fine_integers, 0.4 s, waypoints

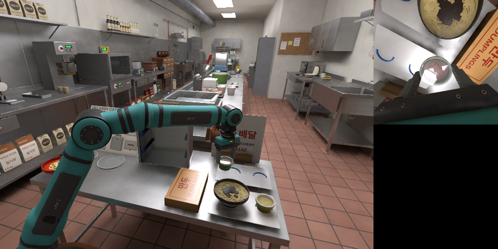R 397 -773 144, 0 1 -100, -50 87 0, 75. Base. Camera -412 -630 634, 93 5 -36, 6 -100 1
39749,-77287,14370,-8056,30331,88,7545,0,0,0

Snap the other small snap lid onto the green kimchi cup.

42637,-94068,11789,-8060,30347,12,6549,0,-2,-1
